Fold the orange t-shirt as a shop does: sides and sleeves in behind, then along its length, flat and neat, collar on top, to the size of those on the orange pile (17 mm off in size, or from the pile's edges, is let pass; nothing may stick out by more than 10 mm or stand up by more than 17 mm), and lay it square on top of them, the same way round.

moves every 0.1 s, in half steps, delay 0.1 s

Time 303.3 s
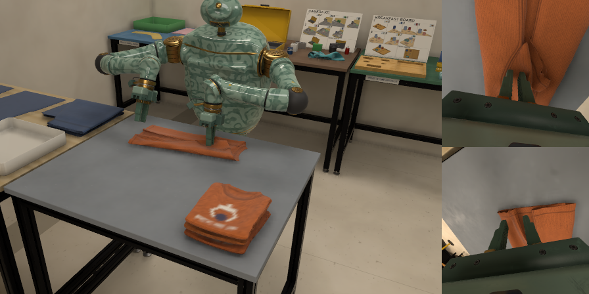C527 R425659607483590461538543582030e379620674 L495670582494599488542514590011e569621574

L495498489
L495498489
L495498492
L495498492
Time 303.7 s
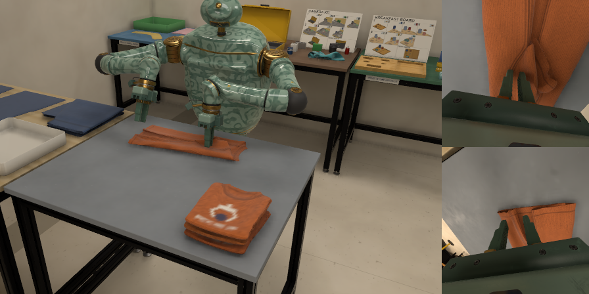C527 R425659607483590461538543582030e379620674 L494670580494599488542513590011e569621574

L497498492
L498498494
L498500497
hold
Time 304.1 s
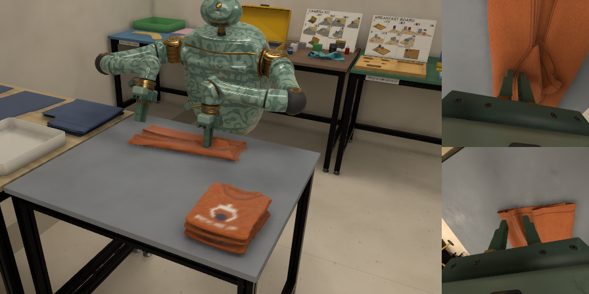C527 R425659607483590461538543582030e379620674 L493670578494599488542514590011e568621574

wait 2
L500500500
L500502500
L499502498
L500500496
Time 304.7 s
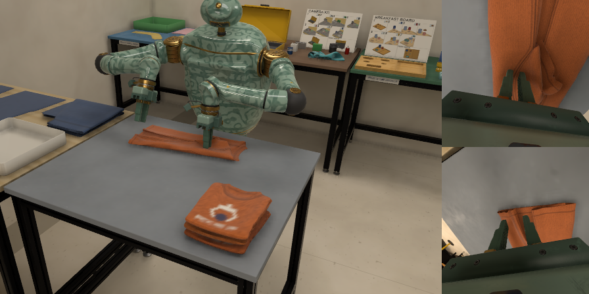C527 R425659607483590461538543582030e379620674 L493670578494599488542514590011e568622574

L500500496
L497500495
L496498493
L495498492
